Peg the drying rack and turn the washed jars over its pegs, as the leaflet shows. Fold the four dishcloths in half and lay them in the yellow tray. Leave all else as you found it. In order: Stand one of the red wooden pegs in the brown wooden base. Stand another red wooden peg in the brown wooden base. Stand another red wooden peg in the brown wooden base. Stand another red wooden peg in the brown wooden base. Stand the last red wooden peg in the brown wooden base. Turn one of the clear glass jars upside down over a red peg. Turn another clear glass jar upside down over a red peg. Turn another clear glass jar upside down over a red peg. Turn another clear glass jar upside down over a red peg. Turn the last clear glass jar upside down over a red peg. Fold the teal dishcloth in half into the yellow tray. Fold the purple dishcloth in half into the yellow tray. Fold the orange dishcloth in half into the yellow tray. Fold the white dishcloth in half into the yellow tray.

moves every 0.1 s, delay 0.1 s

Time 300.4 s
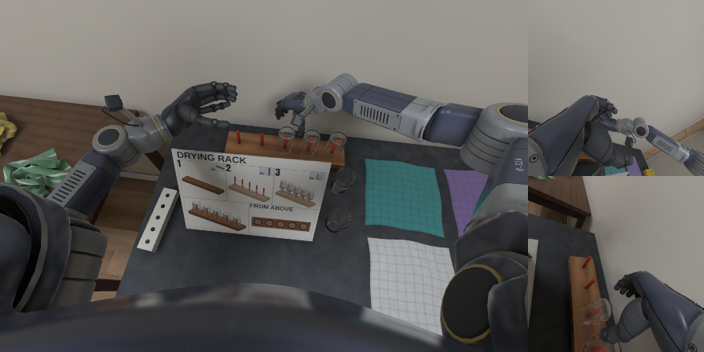C564 R520651369500600500432500573077t515501625i521593626m504593625r487593622l473594607e593575301 L479599339600500491491501400078t515500625i521407626m504407625r488406622l473408608e392605247 E506564

R539492470499493500500
R540498469499494500500l500502499
R540500468499494500500
R539500468499494500500e526503462
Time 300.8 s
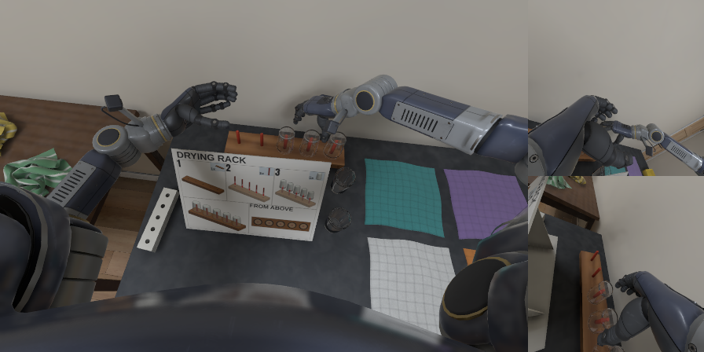C564 R535646357500600500426500567089t515495625i521599626m504598625r487598621l472598606e608572288 L478599339600500491491501400078t515500625i521407626m504407625r488406622l473408608e392605247 E506564

R539500469500494500500e523502461
R539502469500493500500e519505460
R537508469499493500500e514509461
R534515471499494500500e509512465
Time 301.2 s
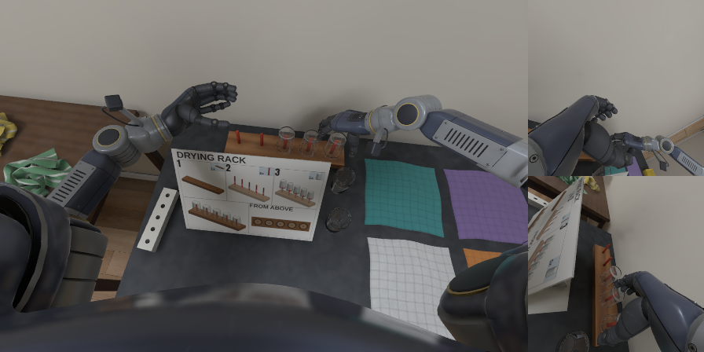C564 R553646344500600500420500560089t515495625i521599626m504598625r487598621l472599605e619574270 L478599339600500491491501400078t515500625i521407626m504407625r488406622l473408608e392605247 E506564

R524525478e503516475
R514531485e498518485
R506528491e496515493
R502521495 L500500499
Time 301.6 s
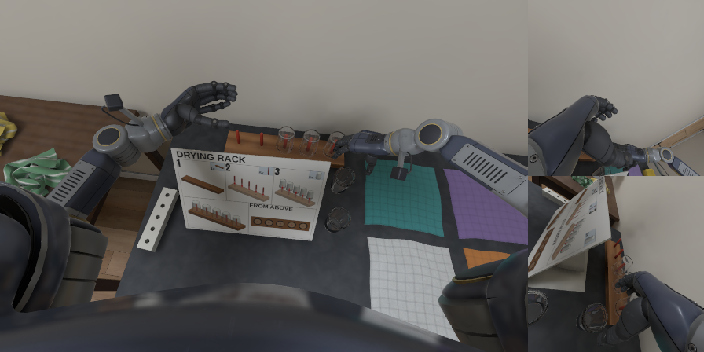C564 R564656334499600500417500555089t515495625i521599626m504598625r487598621l472599605e621581258 L478599339600500491491501400078t515500625i521407626m504407625r488406622l473408608e392605248 E506564

R501510497
R500503498
hold
R500499499
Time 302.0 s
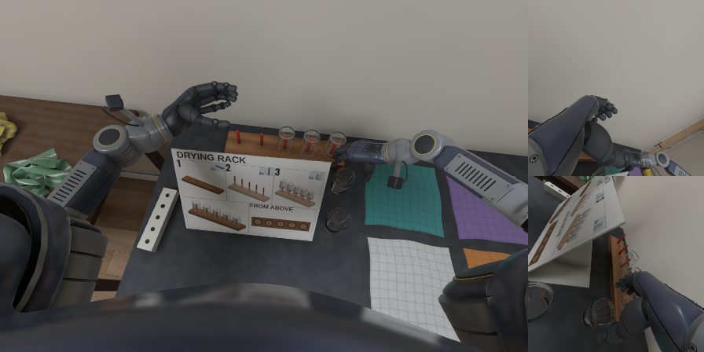C564 R565662333500600499417500555089t515495625i521599626m504598625r487598621l472599605e620584256 L479599339600500491491501400078t515500625i521407626m504407625r488406622l473408608e392605247 E506564

hold
hold
R499499500
hold
hold
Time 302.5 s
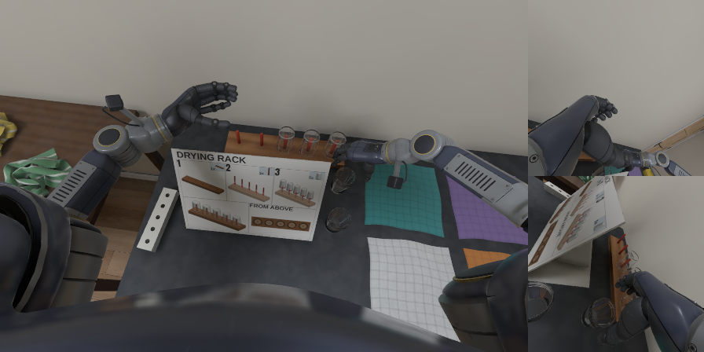C564 R564662333500600499417500555089t515495625i521599626m504598625r487598621l472599605e620584257 L479599339600500491491501400078t515500625i521407626m504407625r488406622l473408608e392605247 E506564

hold
R500503499
R500508499
R499513499
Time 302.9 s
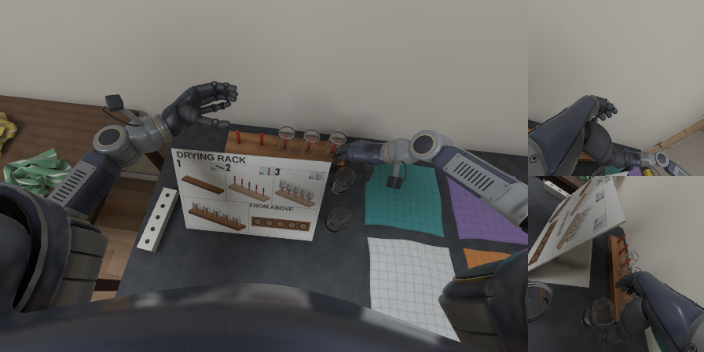C564 R564663333500600499417500555089t515495625i521599626m504598625r487598621l472599605e620584257 L479599339600500491491501400078t515500625i521407626m504407625r488406622l473408608e392605247 E506564

R499517499
R500520499
R500521499
R500520499e493510504
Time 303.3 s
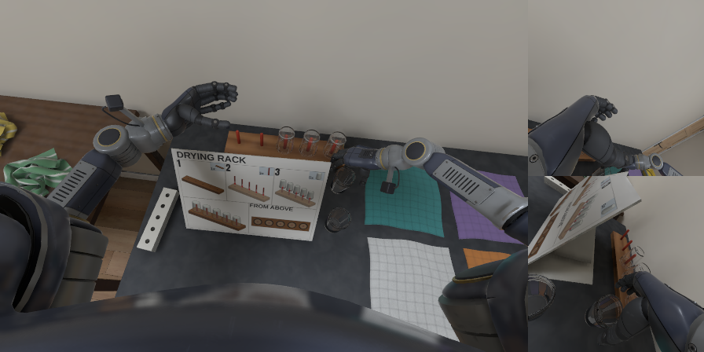C564 R565671333500600499417500555089t515495625i521599626m504598625r487598621l472599605e617589257 L479599339600500491491501400078t515500625i521407626m504407625r488406622l473408608e392605247 E506564

R500518499
R500514499
R499509499
R499504499
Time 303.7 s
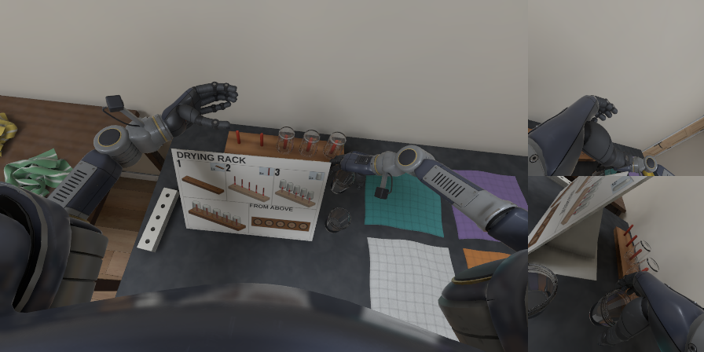C564 R565679333500600499417500555089t515495625i521599626m504598625r487598621l472599605e614594258 L479599339600500491491501400078t515500625i521407626m504407625r488406622l473408608e392605247 E506564

hold
hold
Rt500504500i500496500m500495500r500495500l500496502
hold
Rt500504500i500496500m500495500r500495500l500496502
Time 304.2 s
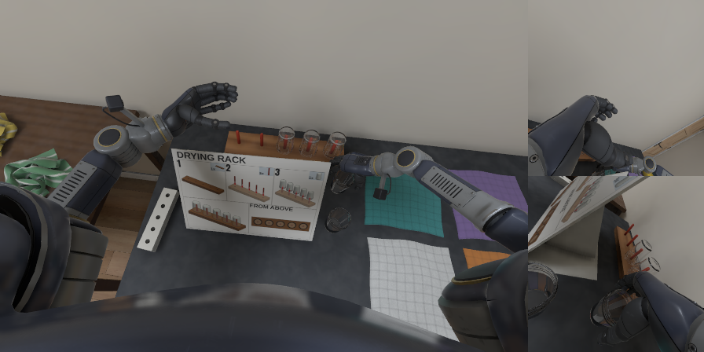C564 R564680333500600499417500555084t515497625i521596626m504596625r487596621l472596606e614595258 L479599339600500491491501400078t515500625i521407626m504407625r488406622l473408608e392605247 E506564

Rt500504500i500496500m500495500r500494500l500496502
Rt500504500i500496500m500495500l500496502
Rt500503500i500496500m500495500r500495500l500496501
Rt499503500i500496500m500495500r500495500l500496501
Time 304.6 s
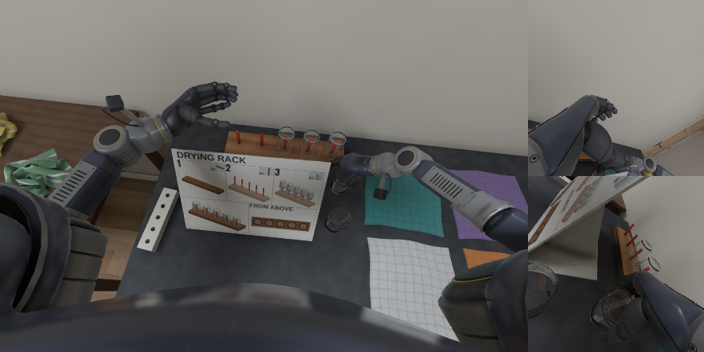C564 R564680333500600499417500555073t516502625i521591626m504589625r487589621l472591609e614595258 L479599339600500491491501400078t515500625i521407626m504407625r488406622l473408608e392605247 E506564

Rt499503500i500496500m500495500r500495500l500497500
Rt500503500i500496500m500495500r500495500l500499499
Rt500503500i500496500m500495500r500495500l500501499
Rt500503500i500496500m500501500r500495500l499503498
